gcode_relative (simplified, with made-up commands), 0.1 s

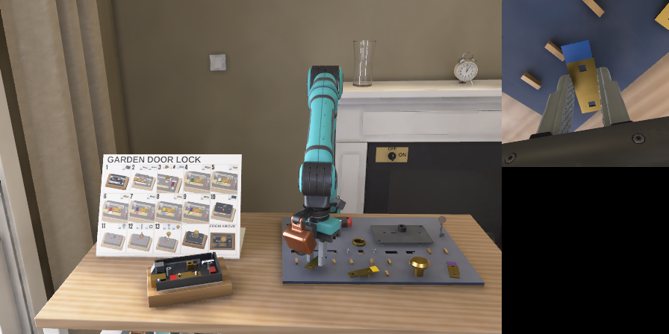R 711 -62 50, 0 0 -100, 56 83 0, 24. Camera 1789 -126 681, -94 -9 -33, -8 100 -3

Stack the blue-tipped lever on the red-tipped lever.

G91 G1 X4.3 Y-16.1 Z13.4 A0.0 B0.0 C8.2 S0.3
